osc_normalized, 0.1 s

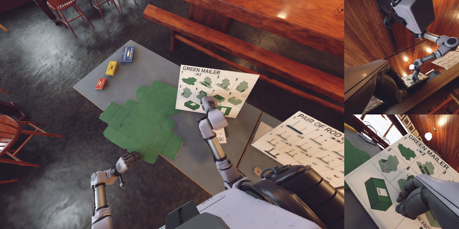R 425 -343 885, 27 -17 -95, 90 -30 31, 4, tips 15 37 124, 21 57 125, 5 55 125, -12 57 122, -30 58 109. L 308 151 803, 18 -94 -30, -6 30 -95, 0, tips 14 -38 124, 21 -50 125, 5 -51 125, -11 -50 122, -28 -48 109. Base. Head -25 68. Camera 211 -24 1551, 33 -16 -93, -42 -91 0

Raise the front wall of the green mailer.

[0.004, -0.007, -0.006, 0.000, 0.000, 0.000, 0.86, 0.000, 0.000, 0.000, 0.000, 0.000, 0.000, 0.000, 0.000, 0.000, 0.000, 0.000, 0.000, 0.000, 0.000, 0.000, 0.013, 0.014, 0.006, 0.006, 0.000, -0.016, 1.00, 0.000, 0.000, 0.000, 0.000, 0.000, 0.000, 0.000, 0.000, 0.000, 0.000, 0.000, 0.000, 0.000, 0.000, 0.000, 0.000, 0.000, 0.000, 0.000, 0.000]
